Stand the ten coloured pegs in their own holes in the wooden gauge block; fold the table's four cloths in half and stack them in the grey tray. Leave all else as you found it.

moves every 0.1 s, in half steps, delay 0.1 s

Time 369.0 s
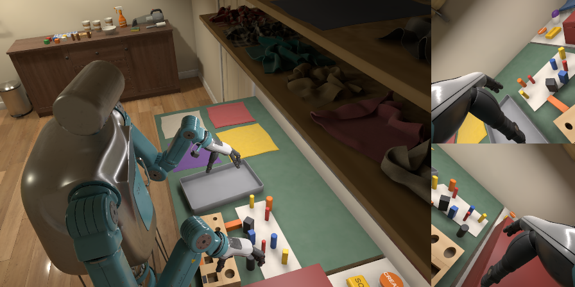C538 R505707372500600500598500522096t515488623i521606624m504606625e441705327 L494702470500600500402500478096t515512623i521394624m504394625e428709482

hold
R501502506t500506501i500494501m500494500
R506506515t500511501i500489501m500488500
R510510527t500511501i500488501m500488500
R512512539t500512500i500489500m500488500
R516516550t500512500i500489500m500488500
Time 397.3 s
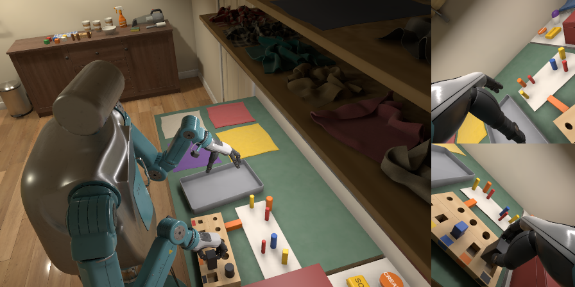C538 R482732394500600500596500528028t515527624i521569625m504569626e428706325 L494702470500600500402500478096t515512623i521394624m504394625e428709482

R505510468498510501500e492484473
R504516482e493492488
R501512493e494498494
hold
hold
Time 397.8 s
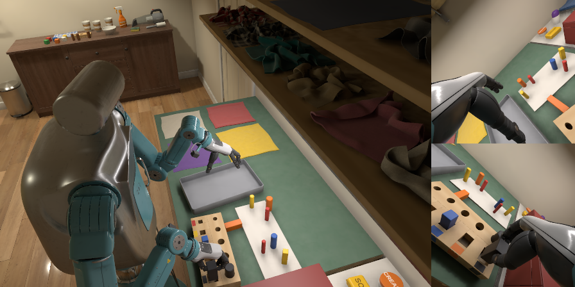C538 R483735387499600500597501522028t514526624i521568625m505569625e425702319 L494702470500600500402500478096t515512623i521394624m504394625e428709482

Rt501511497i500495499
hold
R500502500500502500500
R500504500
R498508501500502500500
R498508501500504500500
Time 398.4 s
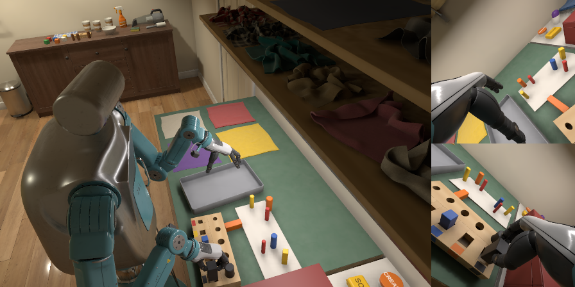C538 R483735387499600500598501522028t514526624i522568625m505569625e425703319 L494701470500600500402500478096t515512623i521394624m504394625e428709482

R500506500
hold
hold
hold
R499502498t502511498m499495498
hold
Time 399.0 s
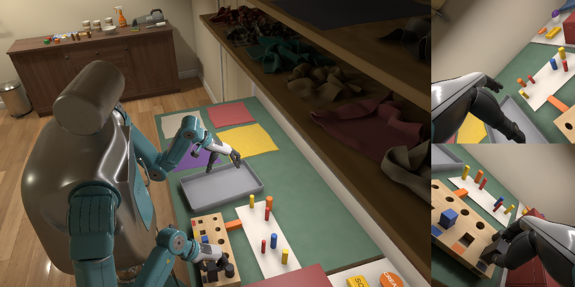C538 R483737388499600500598501520028t514526624i522568625m505569625e424703320 L494701470500600500402500478096t515512623i521394624m504394625e428709482

R499504498
R500506500
R500510500
R498512501
R498514501
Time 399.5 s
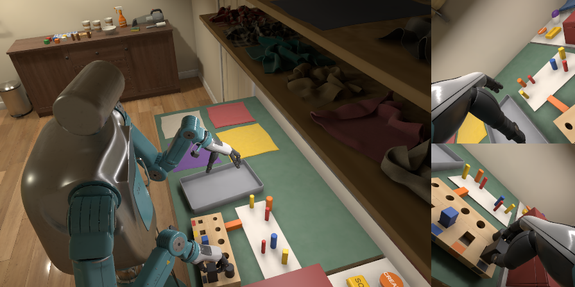C538 R482738387499600500598501520028t516526624i522568625m504568625e423703319 L494702470500600500402500478096t515512623i521394624m504394625e428709482

R500516500
R502516499
R500516500
R500514500
R500510500
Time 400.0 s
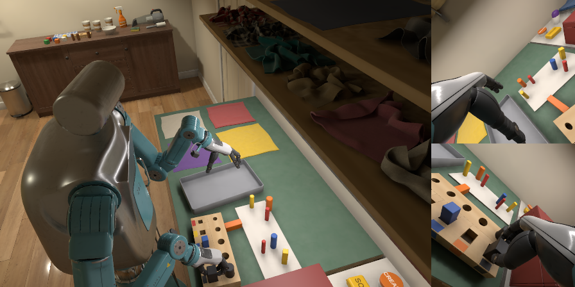C538 R482742387499600500598501520028t516526624i522568625m504568625e422703319 L494702470500600500402500478096t515512623i521394624m504394625e428709482

R500508500
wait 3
R500502500t500505499i500497499m500498499
Rt500499500i500499500m500499500
Ri500501500m500501500
Rt500499500i500502500m500502500
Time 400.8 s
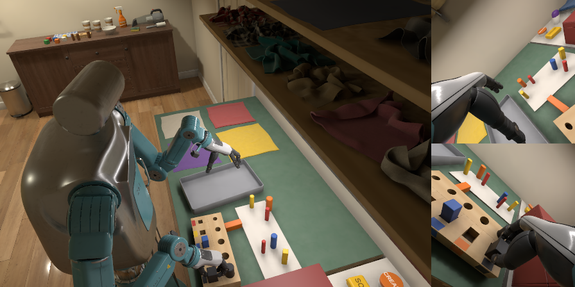C538 R482744387500600500598500520030t516524625i522569625m503569625e421703319 L494701470500600500402500478096t515512623i521394624m504394625e428709482

Rt500498500i500503500m500503500
Rt500497500i500503500m500503500
Rm500503500
Ri499500500
Ri500499500
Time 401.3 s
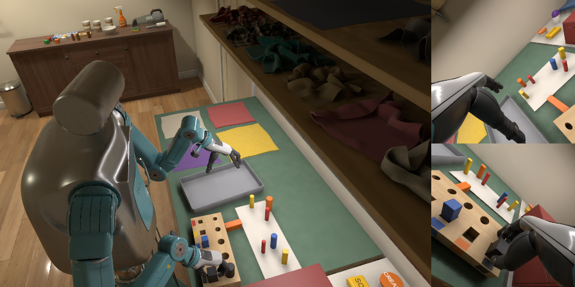C538 R482744387499600500598501520036t515522625i522573625m503573625e421703319 L494702470500600500402500478096t515512623i521394624m504394625e428709482

hold
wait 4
R500494500
R500486500
R500476500
R500466500
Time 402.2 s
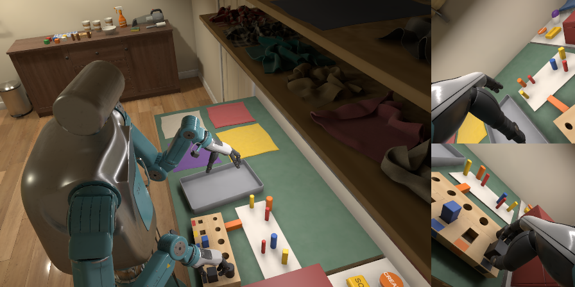C538 R482742387500600500598501520036t515521625i522572625m503573625e422703319 L494701470500600500402500478096t515512623i521394624m504394625e428709482

R500464500t500499500i500501500
R500470500
R500482500
R500492500m501500500
hold
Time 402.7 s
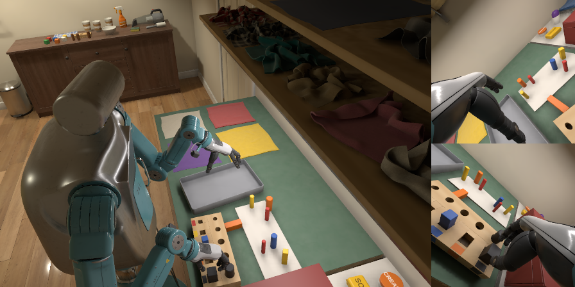C538 R482735387499600500598501520038t515521625i522573625m503573625e424703320 L494702470500600500402500478096t515512623i521394624m504394625e428709482

hold
hold
R509498504500504500500t500502499 L499500510
R519494510500510500500t500506499i499497500m500499500 L498500522500498500500
R532490517500514500500t500501500i499500500m499500500 L499500535500496500500
R544486522500518500500t500504500i500498500m500499500 L497500545500494500500
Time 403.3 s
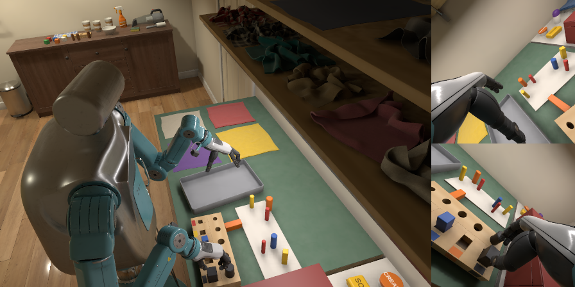C538 R484735388499600500599501517035t515523624i521572625m504573625e425705322 L494701472500600500402500478096t515512623i521394624m504394625e428709483

R556484528500524500500t500498500i500500501m500498500e548526567 L495500557500492500500e491498546
R565484535500528500500t500498500e557524580 L493500567500490500500e490494574
R569488542499530498500e557520588 L494500574500492500500e488488586
R568492545499530498500i500500499e554514587 L494500574500492500500e483486582
R567496543500530500500 L494500572500490500500e480488563
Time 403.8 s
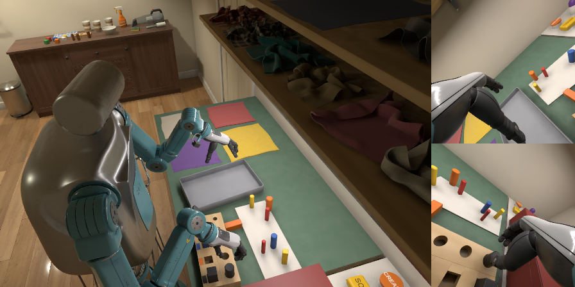C538 R499731396499600500600501495034t515523624i521571626m504571625e438711341 L493702487500600500404500471096t515512623i521394624m504394625e425708497

R567498543502530499500 L494500572500490500500
R567498543501530497500 L494500572500492500500
R565498544499530498500 L494500574500492500500
R566498546499530498500 L494500574500490500500
R564502543499528498500 L494500572500490500500
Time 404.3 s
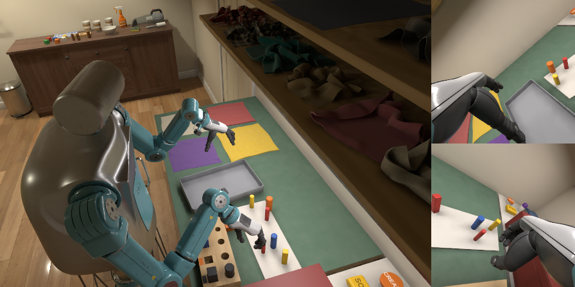C538 R517731408500600500595501468034t515522624i521571625m504571625e451710363 L491701506500600500407500464096t515512623i521394624m504394625e420705510

R552522533501524497500 L494500572500492500500
R537542523502516499500 L494500572502492499500
R520554512502508499500 L493500563502492499500
R506552503 L495500550500492500500
R500544500 L496500539
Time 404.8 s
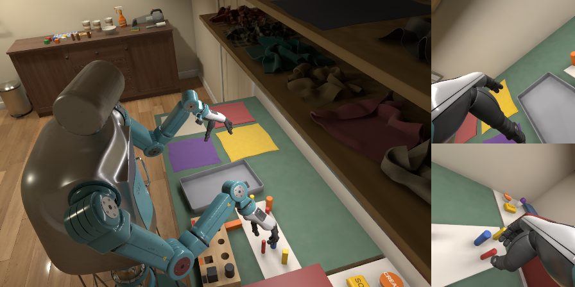C538 R529738416500600500587500451034t515522624i521571625m504571625e457706376 L489701525500600500410500457096t515512623i521394624m504394625e416704516

R500532500 L496500527500496500500
R500518500500500500500 L499500514
hold
hold
hold
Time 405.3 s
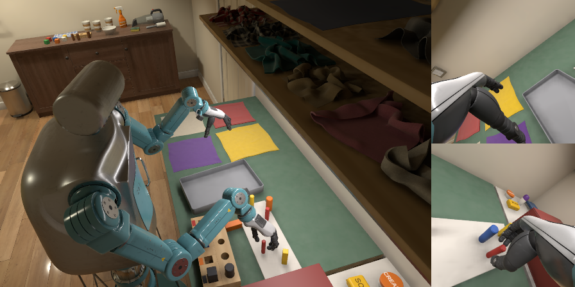C538 R529745416500600500587500451034t515522624i521571625m504571625e456707376 L489701531500600499411500454096t515512623i521394624m504394625e415703518

Rt500504500i500496500m500496500
hold
Rt500504500m500496500
Rt500503500i500496500m500496500
Rt500503500m500496500
Rt500503500i500496500m500496500
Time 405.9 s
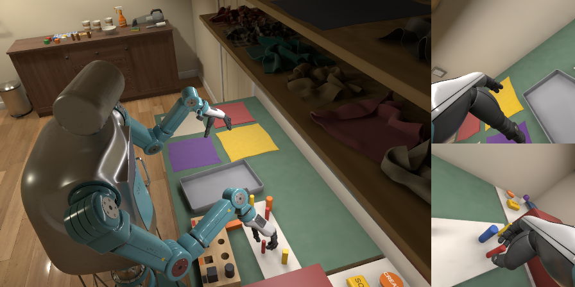C538 R529745416500600500587500451025t515527624i521567625m504566625e455707376 L489701531500600499411500454096t515512623i521394624m504394625e415703518

Rt500503500i500496500m500496500
Rt500503500i500496500m500496500
Rt500503500i500496500m500496500
Rt499504500i500496500m500496500
Ri500496500m500496500
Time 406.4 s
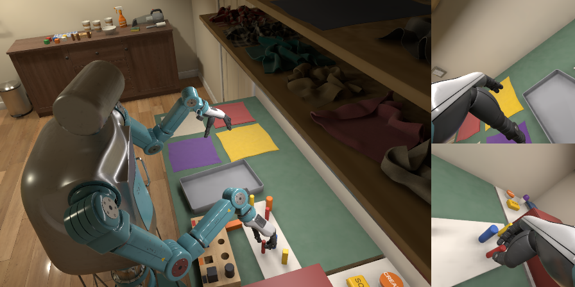C538 R529745416500600500587500451014t516531624i521560625m504560625e455707376 L489701531500600499411500454096t515512623i521394624m504394625e415703518

Rt500504500i500496500m500495500
Rt500499500i500495500m500501500
Rt500503499i500499499m500500499
Rt501508498i500498499m500498499
Rt501509497
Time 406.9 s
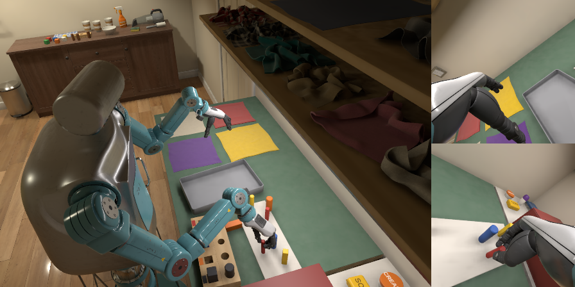C538 R529745416500600500587500451010t515532625i521556626m504557625e456707376 L489701531500600499411500454096t515512623i521394624m504394625e415703518

Rt501507498i500497499
Ri499495498m500496498
Rt500505499
hold
hold
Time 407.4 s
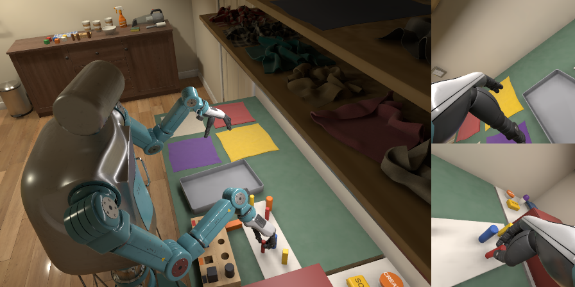C538 R529745416500600500587500451007t516534624i521557625m504557625e455707376 L489701531500600499411500454096t515512623i521394624m504394625e415703518

R500490500e506498494
R500478500
R500464500500494500500
R500456500500486500500
R495448503500478500500
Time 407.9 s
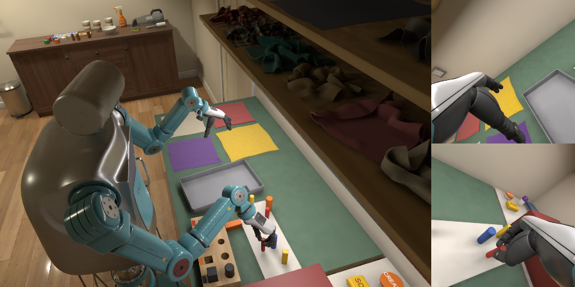C538 R528741416500600500588500452008t516534624i521556625m504556625e457706375 L489701531500600499411500454096t515512623i521394624m504394625e415703518

R489448508500474500500t499507498
R473464522500470500500
R458484532498470501500
R449496539498470501500
R445498541500470500500
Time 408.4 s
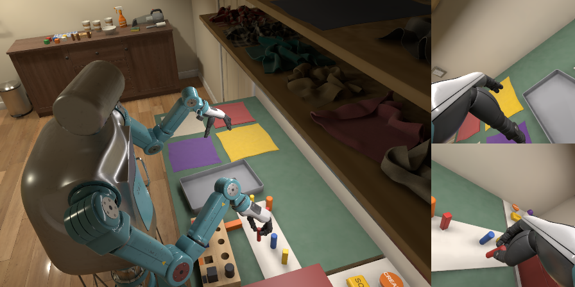C538 R523730420500600500597500474007t515534624i521556625m504556625e456707372 L489701531500600499411500454096t515512623i521394624m504394625e415703518

R444500544500470500500e482510492
R444502544501470502500e485508494
R446502543501470502500e485506497
R445500541500470500500e484506500
R443500542500470500500e485506501
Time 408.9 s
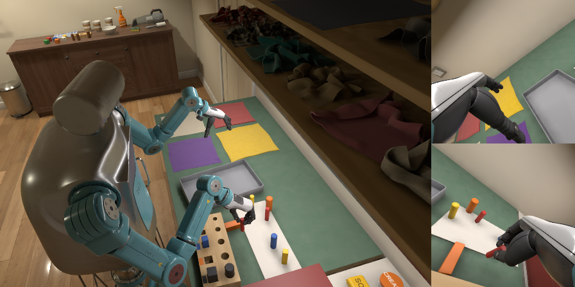C538 R509730431500600500600500501007t515534624i521556625m504556625e452709371 L489701531500600499411500454096t515512623i521394624m504394625e415703518

R443500542501470502500e488506502
R444500544501470502500
R444500544500470500500
R443500542500470500500
R445502541501472502500
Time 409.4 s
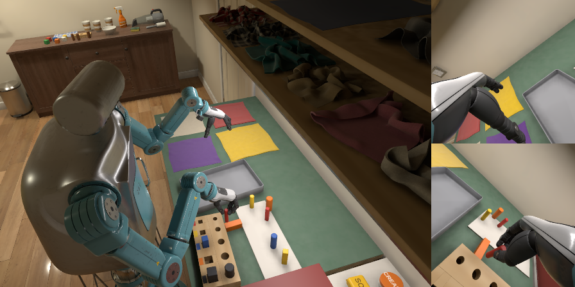C538 R494730443500600500596500529007t515534624i521556625m504556625e448711372 L489701531500600499411500454096t515512623i521394624m504394625e415703518

R456506536501476502500
R467510527500482500500
R483518514500490500500
R493520504
R499516498
